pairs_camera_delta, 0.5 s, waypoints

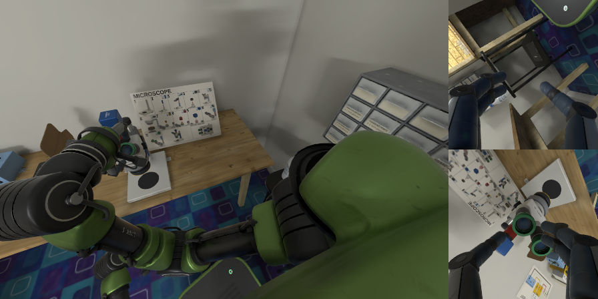R -273 -1 414, -28 -1 96, -25 97 -6, 53, tips 0 -36 145, 12 35 146, -12 35 146. L -186 412 652, 91 18 38, -40 12 91, 51, tips 0 34 146, 12 -33 147, -12 -33 147. Base. Camera 1401, 0 -68 -73

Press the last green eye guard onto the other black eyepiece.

R: position x=+22 y=-11 z=-86 grip=+1 thumb thumb_x=+0 thumb_y=-1 thumb_z=+0 index index_x=+0 index_y=+0 index_z=+0 middle middle_x=+0 middle_y=+1 middle_z=+0 | L: position x=+0 y=+0 z=+0 rotation rx=+0.0 ry=-0.1 rz=+0.1 thumb thumb_x=+0 thumb_y=+0 thumb_z=+0 index index_x=+0 index_y=+0 index_z=+0 middle middle_x=+0 middle_y=+0 middle_z=+0 | base forward=+0 left=+0 turn_left=+0.0
